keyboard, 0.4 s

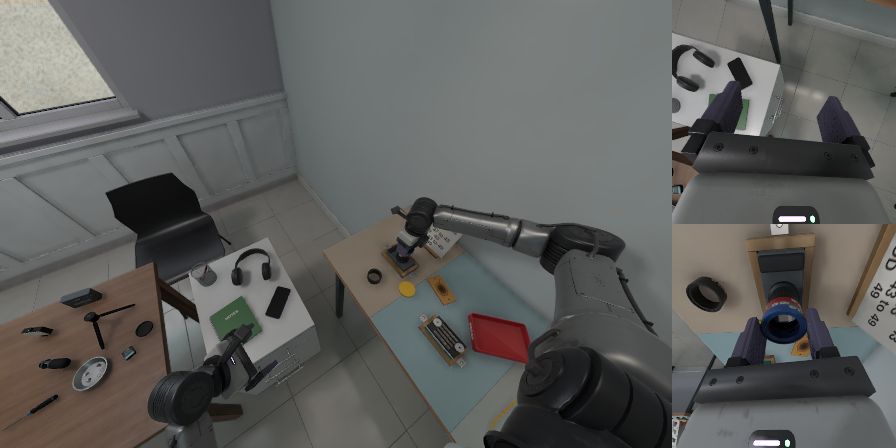R 252 659 441, 0 100 0, 78 0 63, 51. L -189 607 112, 42 72 55, 65 18 -74, 94. Base. Camera 770, 0 77 64, 100 0 0

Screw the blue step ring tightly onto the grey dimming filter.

R> f1 e48 x3
